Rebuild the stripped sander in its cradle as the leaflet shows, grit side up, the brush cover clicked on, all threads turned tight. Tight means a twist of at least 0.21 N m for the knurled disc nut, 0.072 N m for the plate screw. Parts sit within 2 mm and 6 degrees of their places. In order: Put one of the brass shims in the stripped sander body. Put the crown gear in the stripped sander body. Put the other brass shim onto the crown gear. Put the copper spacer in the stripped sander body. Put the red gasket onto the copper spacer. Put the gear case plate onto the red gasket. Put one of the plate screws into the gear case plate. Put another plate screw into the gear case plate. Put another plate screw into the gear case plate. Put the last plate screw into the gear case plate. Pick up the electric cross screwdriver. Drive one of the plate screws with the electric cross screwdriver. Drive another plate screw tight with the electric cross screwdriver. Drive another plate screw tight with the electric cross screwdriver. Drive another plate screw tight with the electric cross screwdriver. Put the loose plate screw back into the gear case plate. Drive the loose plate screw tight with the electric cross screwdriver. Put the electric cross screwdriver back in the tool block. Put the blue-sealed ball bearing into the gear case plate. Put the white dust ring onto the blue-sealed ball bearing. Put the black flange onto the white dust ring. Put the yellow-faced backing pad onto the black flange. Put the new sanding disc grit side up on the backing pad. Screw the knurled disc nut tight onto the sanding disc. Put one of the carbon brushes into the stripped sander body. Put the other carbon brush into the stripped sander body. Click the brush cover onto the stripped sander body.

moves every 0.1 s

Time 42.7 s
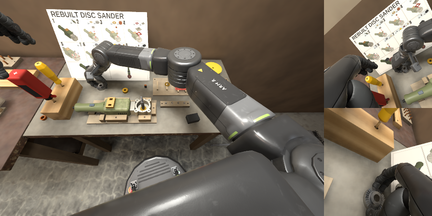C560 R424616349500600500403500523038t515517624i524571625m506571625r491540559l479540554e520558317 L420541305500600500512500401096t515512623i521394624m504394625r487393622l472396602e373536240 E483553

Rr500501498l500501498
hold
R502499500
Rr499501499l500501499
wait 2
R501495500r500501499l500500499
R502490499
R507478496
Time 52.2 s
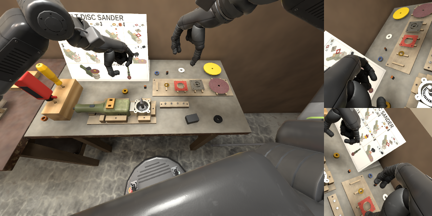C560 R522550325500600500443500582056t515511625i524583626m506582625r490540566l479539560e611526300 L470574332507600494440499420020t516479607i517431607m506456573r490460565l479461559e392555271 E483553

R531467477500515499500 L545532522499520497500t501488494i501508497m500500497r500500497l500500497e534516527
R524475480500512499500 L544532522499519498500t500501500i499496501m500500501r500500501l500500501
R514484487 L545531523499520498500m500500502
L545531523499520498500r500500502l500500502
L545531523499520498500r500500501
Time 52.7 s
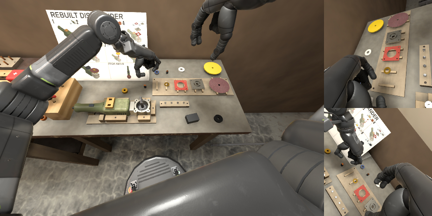C560 R531541319500600500454500589056t515511625i524583626m506582625r490540566l479539560e615522293 L492589342507599488417499444022t516478606i517427607m506456574r490460566l478461559e411562283 E483553

R498499498500500500500 L545531522499519498500
L545531522499519499500e561501519
R499499498 L542532520499518499500t500501500e562491517
L532531516499514499500e552487511
L519528510500509499500e537491506
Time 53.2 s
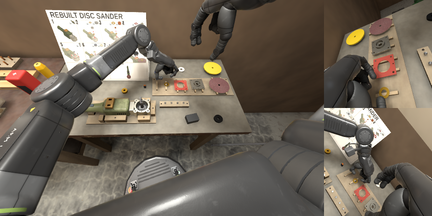C560 R531541319500600500454500589056t515511625i524583626m506582625r490540566l479539560e615522293 L511604351505598483405499469023t516479606i516427607m506456574r490460566l478461559e438561291 E483553

L508517504
hold
hold
hold
L499499499
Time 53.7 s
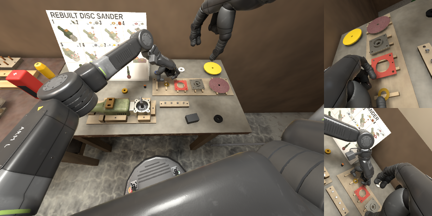C560 R531541319500600500454500589056t515511625i524583626m506582625r490540566l479539560e615522293 L512608352505599484404500471023t516479606i516427607m506456574r490460566l478461559e443561292 E483553

hold
hold
R498498498 L497499499
R497498498
hold
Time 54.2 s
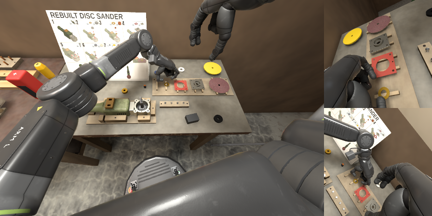C560 R530541319500600500454500589056t515511625i524583626m506582625r490540566l479539560e615522293 L512608352505599484404500471023t516479606i516427607m506456574r490460566l478461559e442561292 E483553

hold
hold
L500512500e505501500
L500524501e509505500
L499528500
L500521499
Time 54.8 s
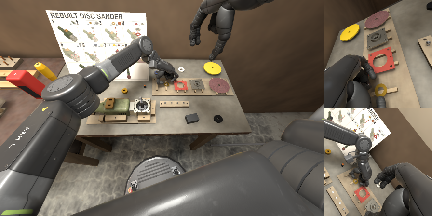C560 R530541319500600500454500589056t515511625i524583626m506582625r490540566l479539560e615522293 L512615353505598483404500471023t516479606i516427607m506456574r490460566l478461559e444563291 E483553

L499510499
hold
hold
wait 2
Lt500497500i500503500
Lt501495500i501505500
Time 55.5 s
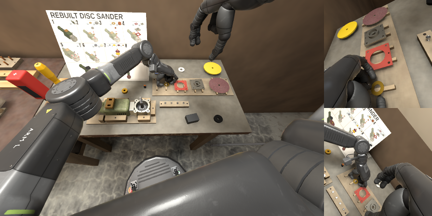C560 R530541319500600500454500589056t515511625i524583626m506582625r490540566l479539560e615522293 L512618353505599484404500471022t516479606i517427607m506456574r490460566l478461559e445564291 E483553

hold
Li501505500
Lt500498500i500505500
Li500505500
Lt500498500i500505500
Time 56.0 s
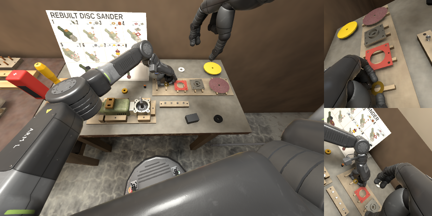C560 R530541319500600500454500589056t515511625i524583626m506582625r490540566l479539560e615522293 L512618353505599484404500471013t517473607i518435608m506456574r490460566l478461559e445564291 E483553

Lt501497500i501505500
Lt500500499i500501499
Lt500498499i501502498m500500497r500500497l501500498
hold
Lt500497499i500504499m500500497r500500497l501500497
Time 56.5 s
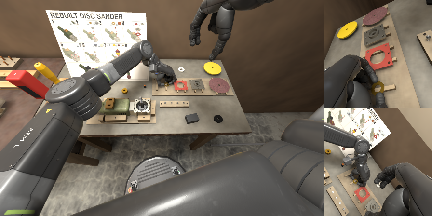C560 R530541319500600500454500589056t515511625i524583626m506582625r490540566l479539560e615522293 L512618353505599484404500471011t517472606i518436608m506456572r490460564l479461558e445564291 E483553

Li500504499m500500497r500500497
Lm500500497r500500497l500500498
Lm500500497l500500498
hold
L500498499m500500498r500499499l500499499
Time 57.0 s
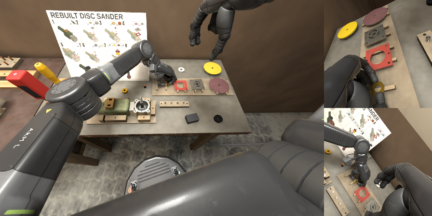C560 R530541319500600500454500589056t515511625i524583626m506582625r490540566l479539560e615522293 L512618353505599484404500471010t518472606i518436608m506456568r490460561l479460555e445564291 E483553

L500494499
L498485496
L494472491r500499499l500500499
L487462482500499500500
L480455472500497500500e449479496
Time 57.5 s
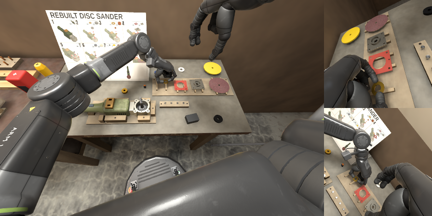C560 R530541319500600500454500589056t515511625i524583626m506582625r490540566l479539560e614522293 L510609350505599484404500471010t518471606i518436608m506456566r490459559l478460554e438561291 E483553

R499499498 L475456464500496500500e443478491
L472456460500496500500e444477487
L470461457499495500500e447480483
L468467455499494500500e447482478
L466477451499492500500e446486472
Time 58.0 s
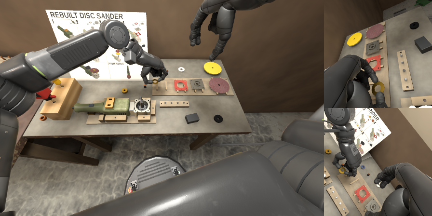C560 R530541319500600500454500589056t515511625i524583626m506582625r490540566l479539560e615522293 L496589330506599485407500462010t518471606i518436608m506456566r490459559l478460553e411551284 E483553

L464486448499490500500e446490466
L467496452499489500500e453494466
L473503462499489499500e463498470
L483506475499492499500
L492503489499496500500
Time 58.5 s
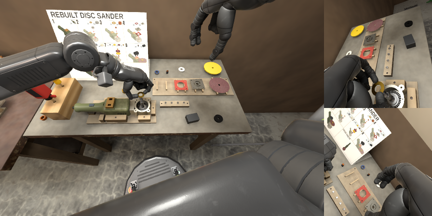C560 R530541319500600500454500589056t515511625i524583626m506582625r490540566l479539560e615522294 L484589313510599486414501448010t518471606i518436608m506456566r490459559l478460553e391548270 E483553

L498500496
hold
hold
L499502499
L499505500
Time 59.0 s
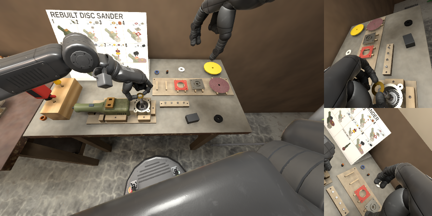C560 R530541319500600500454500589056t515511625i524583626m506582625r490540566l479539560e615522293 L483589312509598485415500448010t518471606i518436608m506456566r490459559l478460553e390548270 E483553

L499508500
L499508499
L500506498
hold
hold
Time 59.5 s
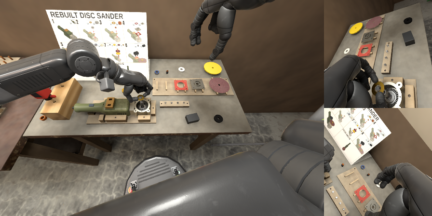C560 R530541319500600500454500589056t515511625i524583626m506582625r490540566l479539560e615522293 L483592312509598485415500448010t518471606i518436608m506456566r490459559l478460553e390550270 E483553

hold
L499499499
Lt499499500i501505498
L499502499
L499508499
L499514499
L499516499
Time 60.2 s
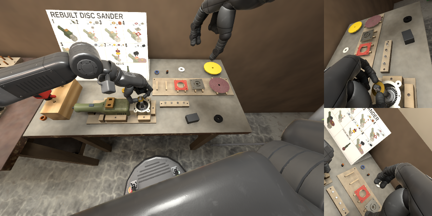C560 R530541319500600500454500589056t515511625i524583626m506582625r490540566l479539560e615522293 L483595313509598485415500448010t517472607i518437608m506456566r490459559l478460553e390551269 E483553

L500516499
L500516499
L499517499
L499517498
L499513499
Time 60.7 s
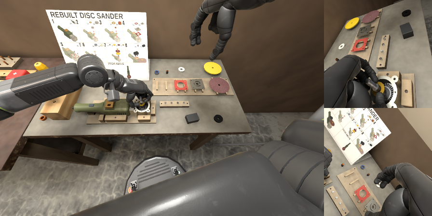C560 R530541319500600500454500589056t515511625i524583626m506582625r490540566l479539560e615522293 L483603313509598485415500448010t517472607i518437608m506456566r490459559l478460553e390556269 E483553

L499507499
hold
hold
hold
Lt500499499i500502499
Lt501500500i500501500
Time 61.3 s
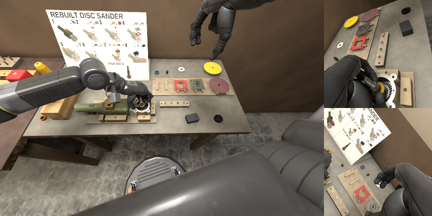C560 R530541319500600500454500589056t515511625i524583626m506582625r490540566l479539560e615522293 L483605313509598485415500448010t517472607i518437608m506456566r490459559l478460553e390557269 E483553

Lt500501500i500499500
Lt500502500i500498500
Lt499503501i500497500
Lt499503500i499496500
Lt499505500i499493500m500500504r500500502l500500502
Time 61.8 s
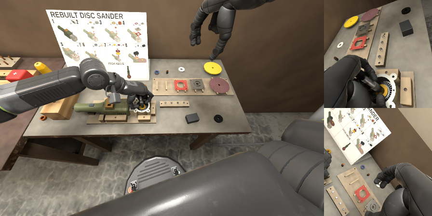C560 R530541319500600500454500589056t515511625i524583626m506582625r490540566l479539560e615522293 L483605313509598485415500448015t517475608i518434608m506456566r490459559l478460553e390557269 E483553

Lt500503499m500500506l500500503
Lm500500506l500500503
Lr500500502l500500503
L500497499m500500502
L500493498r500500502e499493500
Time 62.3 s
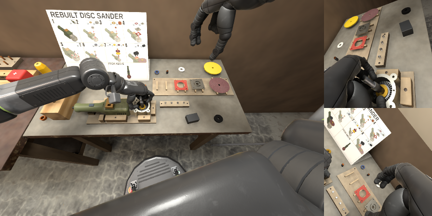C560 R530541319500600500454500589056t515511625i524583626m506582625r490540566l479539560e615522293 L483605313509598485415500448021t517478607i517428608m506456573r490459562l478460558e390557269 E483553

L500480498m500500501r500500502l501500501
L499462499
L499459499r500500502l500501501
L499473499l500501501
L500491498r500501501
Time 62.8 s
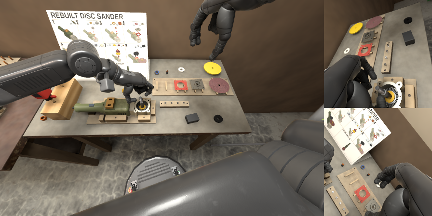C560 R530541319500600500454500589056t515511625i524583626m506582625r490540566l479539560e615522293 L483593313509599485415500448021t517478607i517428608m506456574r490459565l478461559e390550269 E483553

Lr500501501
hold
hold
R500494498e498500503 L499495498e501502499
R500487497501500500500e497497506 L499488498e502503497
R499479497e495492507 L500479499501500500500e505499495
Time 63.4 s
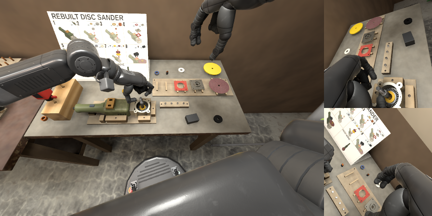C560 R530541319500600500454500589056t515511625i524583626m506582625r490540566l479539560e614523295 L483592313509598485415500448021t517478607i517428608m506456574r490460566l478461559e390552270 E483553

R499473497e495486506 L500473499e507494494
R499469498e494482506 L500469498e507489494
R500467499e493481505 L499467499e507487495
R499472499e495481503 L499472499e506486495
R499474499e496481502 L499474499e506485496
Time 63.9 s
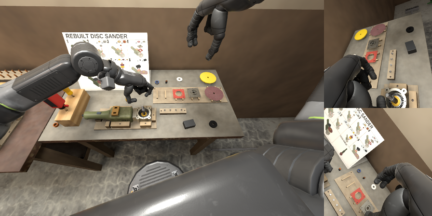C557 R529541325500600501454499589056t515511625i524583626m506582625r490540566l479539560e610529303 L481592319509599486415500448021t517478607i517428608m506456574r490460566l478461559e392561273 E483553

R499476499e496481502 L499476499e505484496
R499476499e496483502 L499476499e505485496
R499477499e497483502 L499478499e505485496
R499475499e496482502 L499476499e505485497
R499477499e496483503 L500478499e505486497
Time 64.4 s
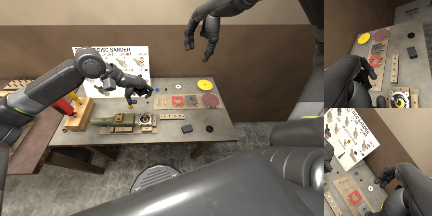C555 R527542328500600501454499589056t515511625i524583626m506582625r490540566l479539560e607531308 L480593322509599486415500448021t517478607i517428608m506456574r490460566l478461559e393565274 E483553

R499478500e496484503 L500478499e506487498
R499479500e496485504 L499479499e506488497
R499483499e497487503 L499482499e506490496
R499489499e496494505 L499489499e505497497
Re496500504 L499496499499499500500e504503499
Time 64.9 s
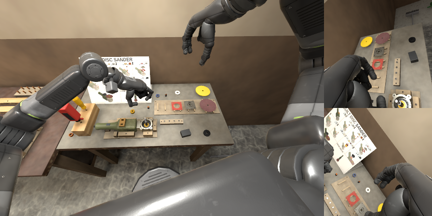C554 R526545331500600501454499589056t515511625i524583626m506582625r490540566l479539560e605537312 L479596325509599486415500448021t517478607i517428608m506456574r490460566l478461559e395572275 E483553

hold
L499498499500500500500
R499497498500500500500 L500497499
hold
L498497499t500499499i500501499
